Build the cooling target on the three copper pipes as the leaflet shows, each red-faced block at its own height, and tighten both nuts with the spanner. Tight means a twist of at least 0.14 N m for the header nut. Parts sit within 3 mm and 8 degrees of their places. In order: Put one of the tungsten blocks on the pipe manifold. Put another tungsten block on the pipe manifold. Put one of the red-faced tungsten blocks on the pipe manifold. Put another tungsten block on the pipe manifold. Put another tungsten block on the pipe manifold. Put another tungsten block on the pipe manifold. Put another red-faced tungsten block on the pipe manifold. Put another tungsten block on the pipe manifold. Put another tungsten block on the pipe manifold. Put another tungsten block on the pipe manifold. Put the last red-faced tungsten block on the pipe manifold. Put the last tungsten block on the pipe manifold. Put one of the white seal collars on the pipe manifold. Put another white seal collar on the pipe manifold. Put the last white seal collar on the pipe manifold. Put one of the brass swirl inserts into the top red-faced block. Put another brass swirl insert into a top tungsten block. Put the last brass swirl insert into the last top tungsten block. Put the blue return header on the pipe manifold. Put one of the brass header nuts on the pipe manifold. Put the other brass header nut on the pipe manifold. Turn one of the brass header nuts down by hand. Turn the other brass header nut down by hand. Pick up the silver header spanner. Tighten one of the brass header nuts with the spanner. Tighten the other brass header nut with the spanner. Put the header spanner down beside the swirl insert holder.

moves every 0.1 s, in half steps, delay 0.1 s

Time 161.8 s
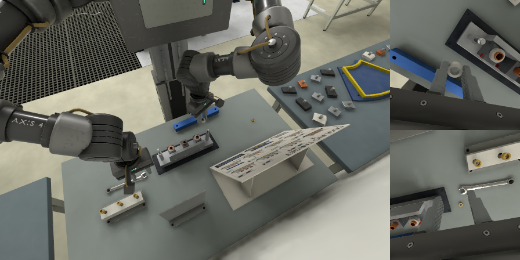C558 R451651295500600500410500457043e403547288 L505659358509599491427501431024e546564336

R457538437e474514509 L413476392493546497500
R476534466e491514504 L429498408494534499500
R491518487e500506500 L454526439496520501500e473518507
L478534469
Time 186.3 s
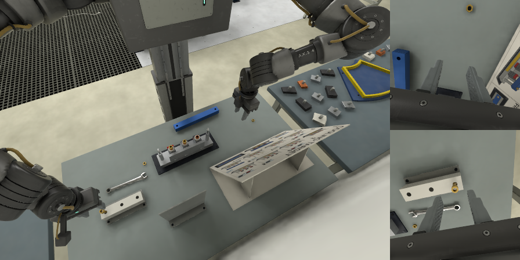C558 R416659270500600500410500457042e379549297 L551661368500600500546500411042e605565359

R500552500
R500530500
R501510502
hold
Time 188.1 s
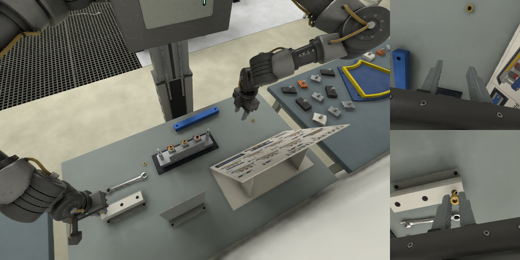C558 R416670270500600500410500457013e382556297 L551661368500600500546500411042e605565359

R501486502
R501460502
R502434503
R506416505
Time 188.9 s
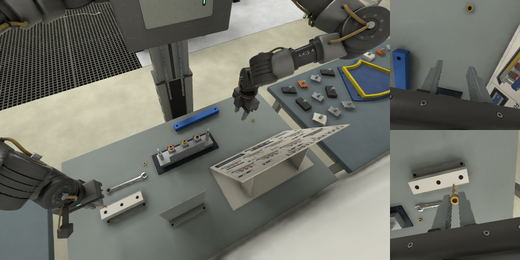C558 R421652275500600500410500457013e378545298 L550661369500600500546500411042e605565359

R603472582
R602476584
R600480586
R602482584e606500469
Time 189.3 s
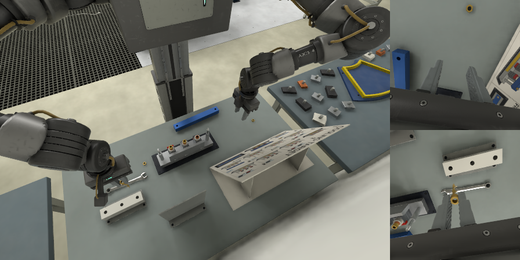C558 R441645292500600500410500457013e390544292 L551661368500600500546500411042e605565359

R602484584e623498473
R605484585e633500479
R603488586e637506488
R603488586e644502498
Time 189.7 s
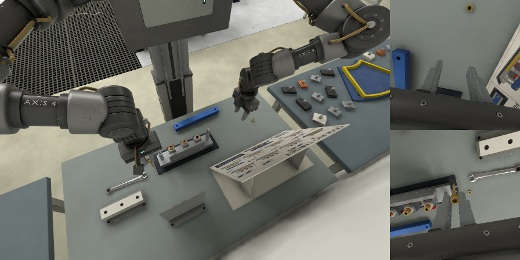C558 R462642309500600500410500457013e414544287 L551661368500600500546500411042e605565359

R603490586
R602492584
R601496583e650492538
R601502583e648486549
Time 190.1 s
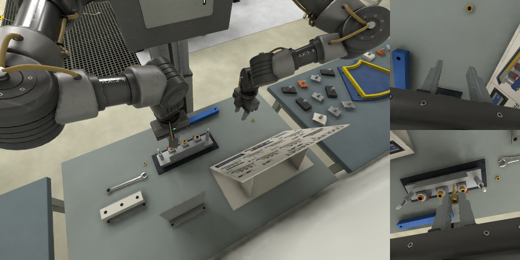C558 R483640326500600500410500457013e443545288 L551661368500600500546500411042e605565359

R584514570
R556530548
R529530523 L499498498
R509520509
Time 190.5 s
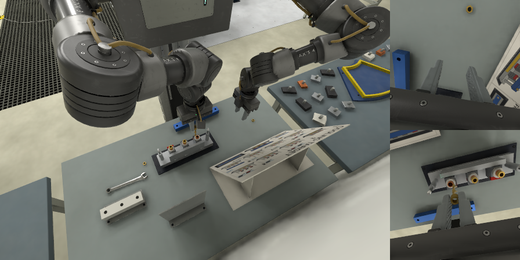C558 R501644341499600500410499457013e469548298 L551661369500600500546500411042e605565359

hold
R500500500499500498500
R501498502
hold
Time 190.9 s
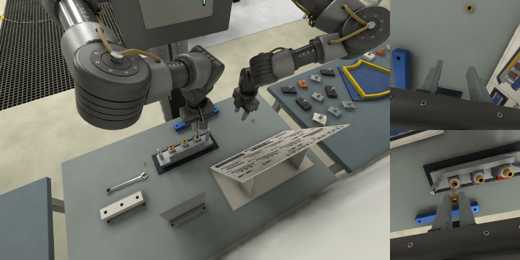C558 R501645341500600500410500457013e469548298 L550661368500600500546500411042e605565359

hold
hold
R497502500
R498506501
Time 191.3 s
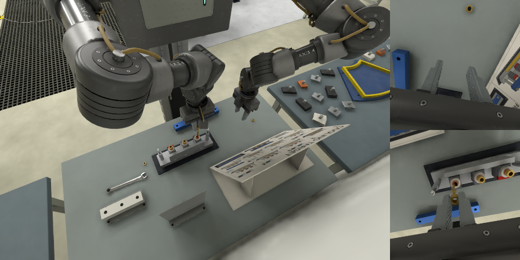C558 R501645341500600500410500457013e469548298 L551661368500600500546500411042e605565359

R501510502
R501512502
R500512500
R499512498
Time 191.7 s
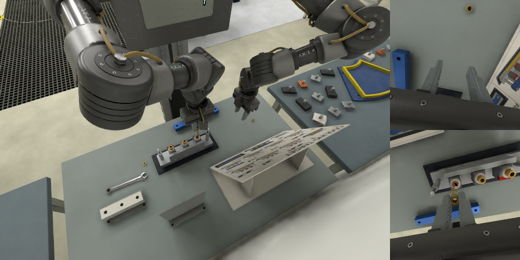C558 R501647342500600500410500457013e469550299 L551661369500600500546500411042e605565359

R499512498
R500512500
R500512500
R498512501
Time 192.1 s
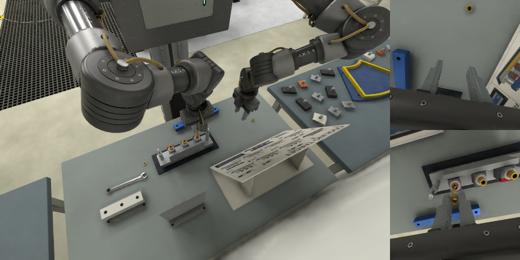C558 R501649341500600500410500457013e469552299 L551661368500600500546500411042e605565359

R498512501
R500512500
R502512499
R500512500
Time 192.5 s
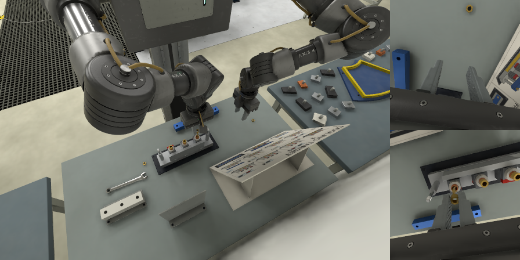C558 R501652341500600500410500457013e469555299 L551661368500600500546500411042e605565359

R500512500
R500512500
R500512500
R498512501
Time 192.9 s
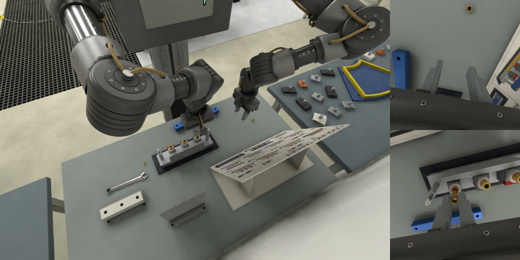C558 R501655341500600500410500457013e468556299 L551661368500600500546500411042e605565359

R498512501
R500512500
R500512500
R500510500
